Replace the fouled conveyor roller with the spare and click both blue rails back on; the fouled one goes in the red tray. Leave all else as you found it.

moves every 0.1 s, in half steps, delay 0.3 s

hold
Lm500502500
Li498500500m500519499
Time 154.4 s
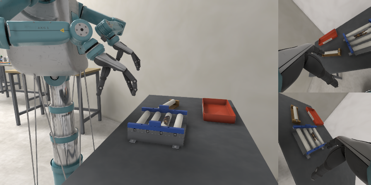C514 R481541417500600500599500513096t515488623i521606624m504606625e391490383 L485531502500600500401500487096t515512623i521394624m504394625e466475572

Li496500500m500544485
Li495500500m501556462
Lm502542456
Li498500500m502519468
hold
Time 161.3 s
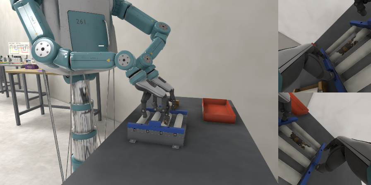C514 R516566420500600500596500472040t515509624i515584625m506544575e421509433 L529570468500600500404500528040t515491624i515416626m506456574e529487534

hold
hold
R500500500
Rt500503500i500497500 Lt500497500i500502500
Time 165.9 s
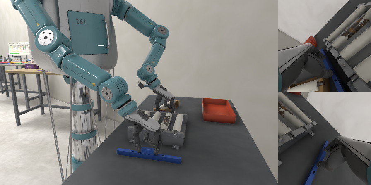C514 R508583393500600500596500472024t515520624i515572625m506545563e428500426 L532583480500600500404500528029t515484624i515425626m506455563e529490541

L500498500i500499500m500500506
L500478500
L500454500
L499428496498500498500m500500501e524464511
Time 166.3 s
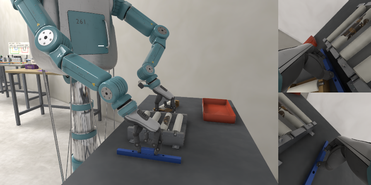C514 R508583393500600501596500472024t515520624i515572625m506545563e428500426 L532583480499600500404499528037t515489624i515418626m506457571e529490541

L499416484
L496434450501500496500
L492462417501500496500
L486486395499500496500e477506412
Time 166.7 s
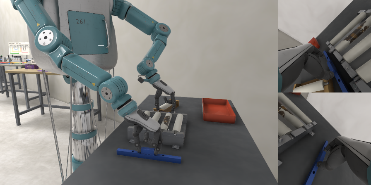C514 R508583393500600501596500472024t514520624i516572625m506545563e428501426 L532572479501600499404501528037t515489624i515418626m506457574e533484543

L487498393
L488504398498500498500
L490506406499500496500
L492504429
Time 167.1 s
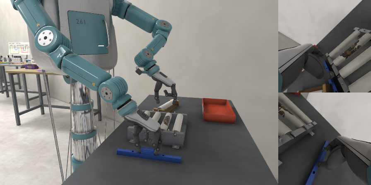C514 R508583393500600500596500472024t514520624i516572625m506545563e427501426 L530565462503600499404503528037t515489624i515418626m506457574e529484527

Rt503527492 L493502452
L496502477
hold
L500500500
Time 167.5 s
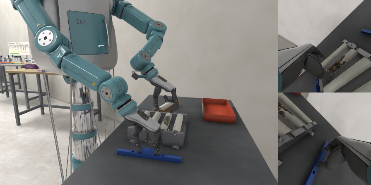C514 R508583393500600501596500472024t514520624i516572625m506545563e427501426 L528565444505600499404505528037t515489624i515418626m506457574e520487514

hold
L502502500t500497500i500502500
L502516500t500492500i500508500
L502530500t500499500i500501500e487508491
L500540498t501492499i501508499m500500499
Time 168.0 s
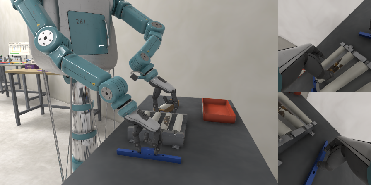C514 R508583393500600500596500472024t515520624i516572625m506545563e427501426 L528566442505600498404505528037t515489624i515418626m506457574e520487514

L500540498t500499500i500503500m500500501
Rt504527493 L498534500t500496500i500505500
L502524500t500497500i500503500m500500501
L500522500t500496500i500503500
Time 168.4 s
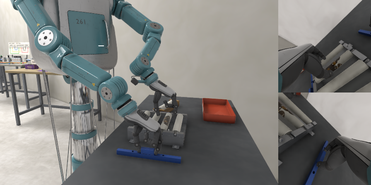C514 R508583393500600500596500472024t515520624i516572625m506545563e428501426 L528572442505600498404505528028t515483624i515424625m506457574e516490512

L500518500t500496499i500505499m500500499
L500510500t501486498i502515497m500500497
Lt500499500i500501500m500499500
Lt500491499i500508499m500500499
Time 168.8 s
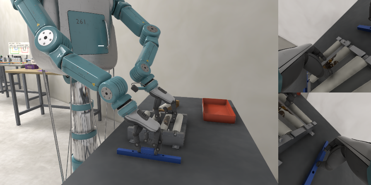C514 R508583393500600500596500472024t516520624i516572625m506545563e428501426 L528578442505600498404505528022t515479624i515428625m506457575e513492511

Lt499505501i499493501m500500502
Lm500500501
Lt500501500i500499500
Lt501492499i501509499m500500498
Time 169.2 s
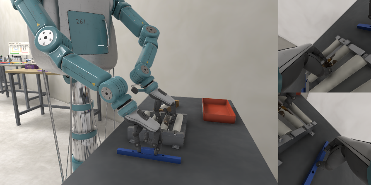C514 R508583393500600501596500472024t516520624i516572625m506545563e428500426 L528578442505600498404505528013t516473624i516434625m506457573e513493511

Lt501485497i501516497m500500497
Lt500496500i500501500m500500501
Li500501500m500500501
Lt500492498i501507498m500500499
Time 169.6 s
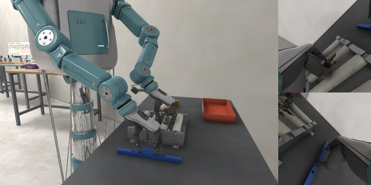C514 R508583393500600501596500472024t516520624i516572625m506545563e428500426 L528578442505600498404505528013t516474624i516434625m506457573e513493511

Lt501486496i502514496m500500497
L500502500m500500497
L500498500t501486496i502514496m500500497
L500478500m500500497
L502454500m500500497
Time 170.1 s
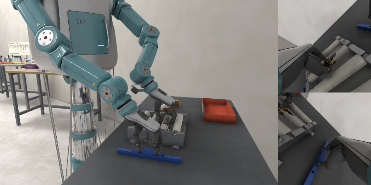C514 R508583393500600501596500472024t516520624i516572625m506545563e428500426 L528578442505600498404505528011t515472624i516435625m506457571e513493511

L513432509500500498500m500500497e545462517
L526422522e555454529
L553444543500500498500m500500497e556462548
L573476562498500498500e551474563
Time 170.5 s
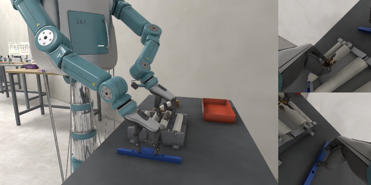C514 R508583393500600501596500472024t516520624i516572625m506545563e428501426 L529570443506600498404506528011t515472624i516435625m507457567e518488513

L584496570498498498500e543482570
L585502572m500499498e537482569
L588502571500500498500e531482567
L586502570501500496500e526482564
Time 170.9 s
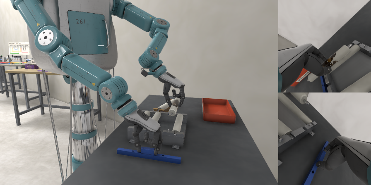C514 R508583393500600501596500472024t516520624i516572625m506545563e428500426 L543563454508600498404508527011t515472624i516435625m507456564e529482525

L585502572e520482561
L585502572498500498500e517482558
L587502573498500498500e513484556
L585502572499500496500e510484551
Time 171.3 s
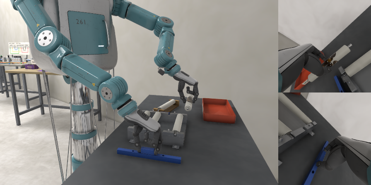C514 R508583393500600501596500472024t516520624i516572625m506545563e427501426 L561563469509600498404509527012t515472624i516435625m507455563e535478539

Rt501528492 L586500570
L586500570
L586502570498498498500
L582504569499498496500
